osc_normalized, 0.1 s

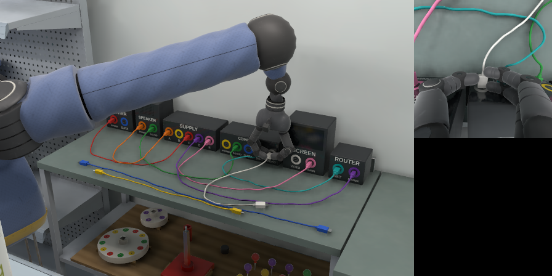R 880 -334 40, -1 9 -100, -22 97 9, 9, tips 0 -18 159, 15 10 160, -15 17 159. Base. Camera -397 -1181 824, 68 60 -42, 65 -76 -2

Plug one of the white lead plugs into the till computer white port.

[0.003, -0.001, 0.006, 0.000, 0.000, 0.000, 0.59, 0.000, -0.013, 0.005, 0.000, 0.017, 0.002, 0.000, 0.014, -0.001, 0.000, 0.000, 0.000]
